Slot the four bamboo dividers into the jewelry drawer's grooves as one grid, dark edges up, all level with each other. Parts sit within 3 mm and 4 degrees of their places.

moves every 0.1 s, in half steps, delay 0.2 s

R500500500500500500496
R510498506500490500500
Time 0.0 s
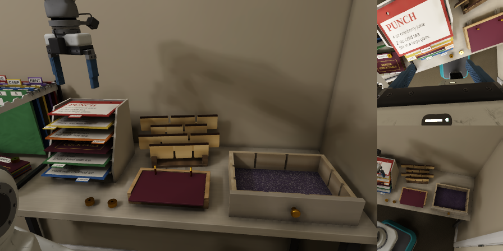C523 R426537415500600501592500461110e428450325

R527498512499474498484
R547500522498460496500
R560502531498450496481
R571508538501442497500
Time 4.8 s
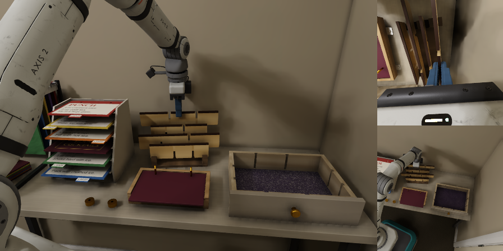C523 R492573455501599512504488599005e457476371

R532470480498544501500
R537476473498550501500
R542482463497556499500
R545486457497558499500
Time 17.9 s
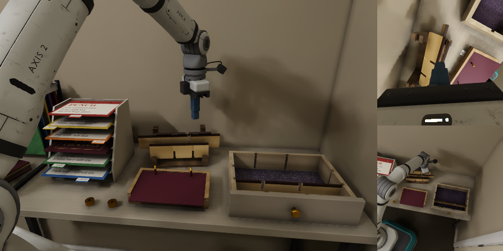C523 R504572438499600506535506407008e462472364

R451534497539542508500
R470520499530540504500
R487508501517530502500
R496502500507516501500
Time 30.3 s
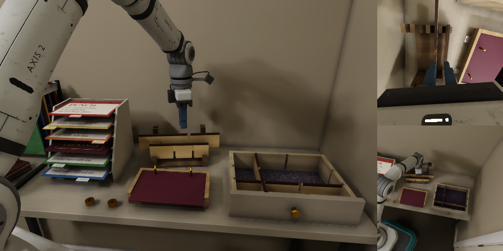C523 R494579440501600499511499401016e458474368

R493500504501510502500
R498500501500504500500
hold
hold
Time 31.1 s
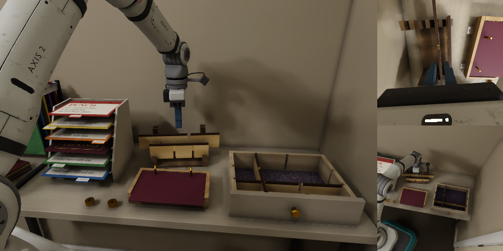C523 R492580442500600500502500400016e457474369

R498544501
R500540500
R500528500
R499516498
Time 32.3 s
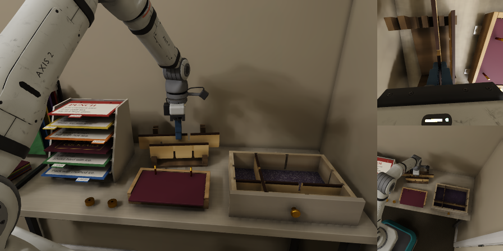C523 R492591442500600500502500400005e459478373

R500484500
R500470500
R511460494500502500500
R525458487
R545460478500504500500
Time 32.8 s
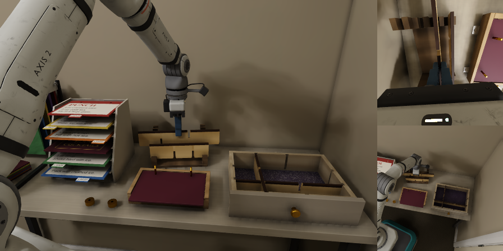C523 R492586441500600500501500400005e458476371

R561466469500504500500
R576478460500504500500
R587486455500506500500
R599492448500506500500
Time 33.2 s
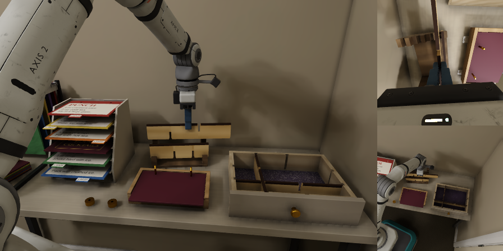C523 R504579435500600500499500400005e463474366

R609498445500506500500
R618504440500506500500
R620508436499506498500
R622512435499506498500
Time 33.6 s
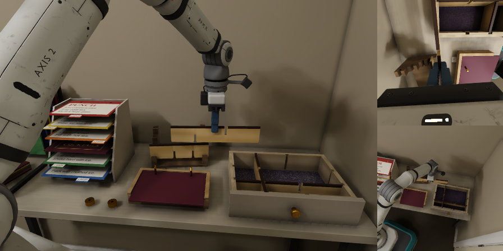C523 R527578423499600501494500400005e474476361

R621514438
R616514441500504500500
R604514445500506500500
R585512456
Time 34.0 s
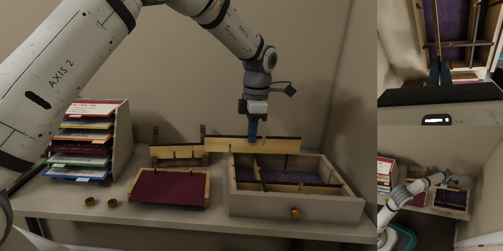C523 R555581408499600500490500401005e487483356

R564510467501504497500
R535504481
R512500493
hold
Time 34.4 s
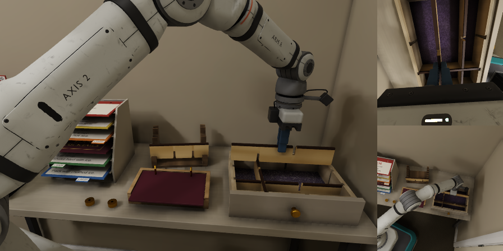C523 R567583402500600501487501401005e495489354

hold
R499502498500500500505
R499504498
R499508498
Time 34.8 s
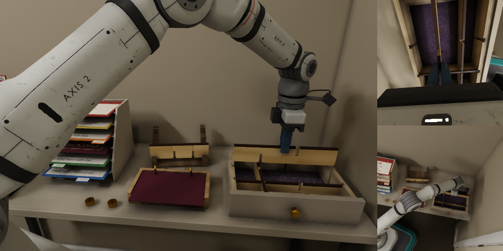C523 R567584402500600501487501401005e495489354

R499514498
R499520498
R499522498
R500522500
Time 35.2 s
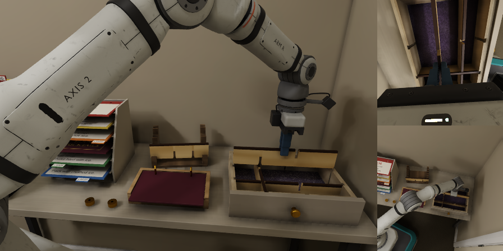C523 R567587402500600500487501401005e496490354

R500522500
R500526500
R500532500
R500534500
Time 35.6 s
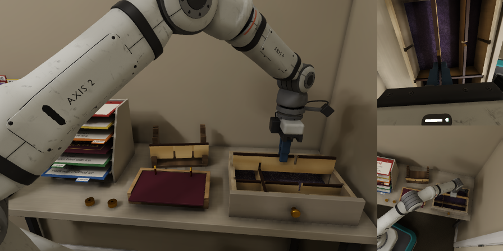C523 R567592402500600501487501401005e497492355

R500534500
R500532500
R500530500
R500520500
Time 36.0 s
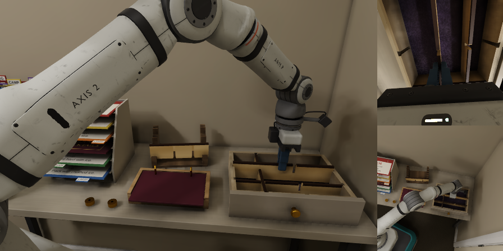C523 R567599402500600501487501401005e499495356

R500510500499500498505
hold
hold
hold
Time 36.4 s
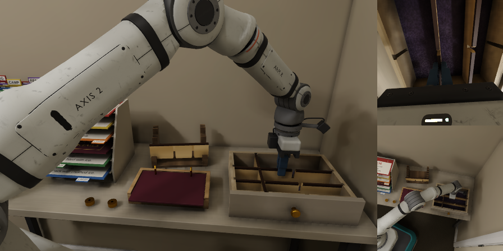C523 R567602402501600500487500401005e500496357

hold
R497502499500500500511
hold
R500500500
hold
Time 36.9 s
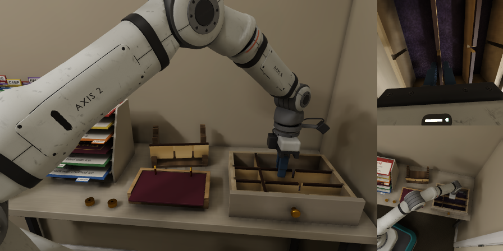C523 R567602401501600500487500401016e500496357

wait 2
R500492500
R500480500
R495456503
R485436506500498500500
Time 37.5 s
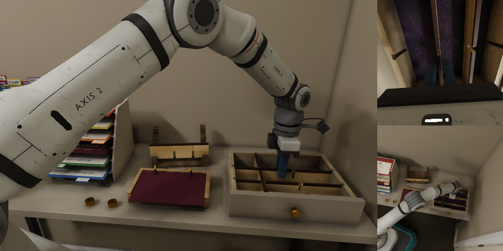C523 R567601402501600500487500401016e499496356

R457428517500496500500
R426434532500496500500
R401454543500494500500
R389476547500494500500
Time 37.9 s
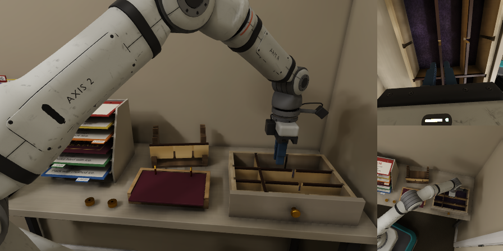C523 R558587405501600500490500401016e491486355

R385492547498494501500
R383498548499492503500
R383500548501492502500
R385500547500494500500
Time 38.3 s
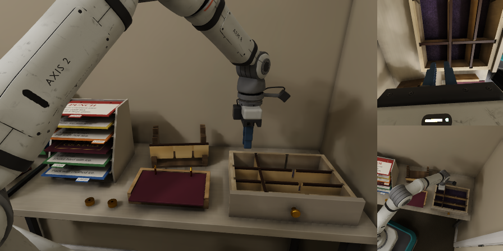C523 R537584415501600500494500400016e478477359

R385500547500494500500
R386500549501492502500
R389498547501494502500
R400498541500496500500
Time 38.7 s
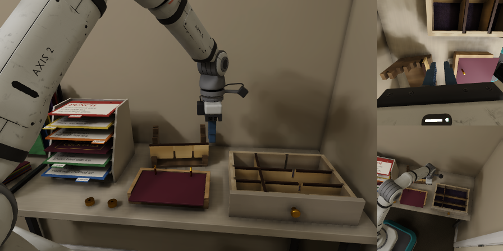C523 R512584425501600500499500400016e465473363

R429500528
R461500517
R485500506
R495500503
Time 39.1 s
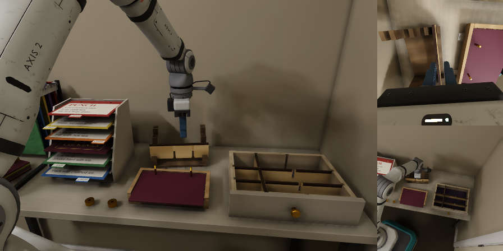C523 R494584433501600500502500400016e458472365

hold
hold
R500504500
R498510501
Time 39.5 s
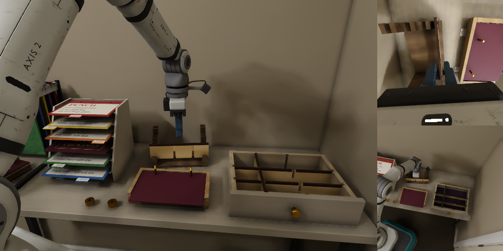C523 R493584434501600500502500400016e458472366

R496524502
R495536503
R496542500
R499538498
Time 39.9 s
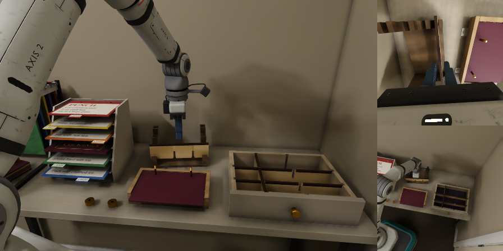C523 R492589434501600500501500400016e458474368

R500528500
R500516500
R500506500
hold
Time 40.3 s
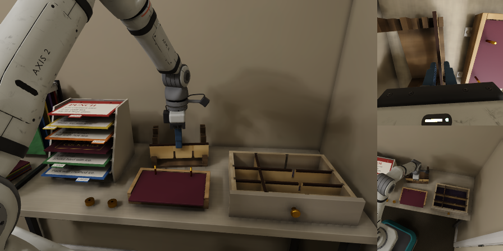C523 R492595434501600500502500400016e460476370

hold
R500500500501500502484
hold
R500498500500500500500
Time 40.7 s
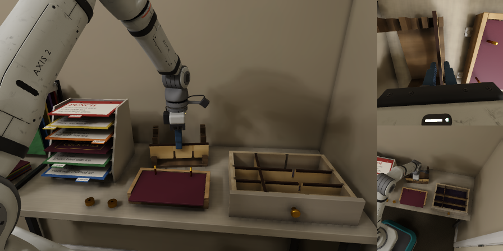C523 R492595434500600500502500400016e460476370

hold
hold
hold
R500500500
